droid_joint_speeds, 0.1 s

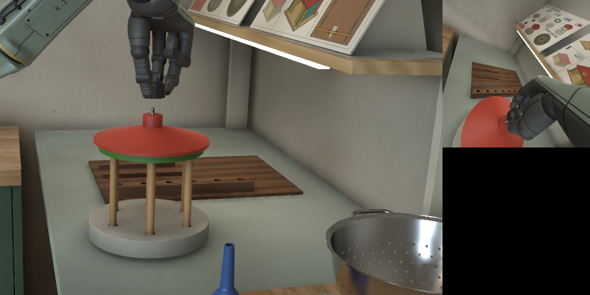R joints 39 15 120 37 -112 -44, 505 -188 258, 1 0 -100, 90 44 1, 23, tips 19 34 149, 31 75 150, 8 77 149, -13 52 68. Torso joints 840. Base. Camera -92 -1070 436, 62 74 -25, 77 -63 5

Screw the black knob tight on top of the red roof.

[0.01, -0.08, -0.06, -0.03, 0.10, -0.09, 0.93, 0.000, 0.000, 0.000, 0.000, 0.000, 0.000, 0.000, 0.000, 0.000, 0.000, 0.000, 0.000, 0.000, 0.000, 0.000, 0.00]
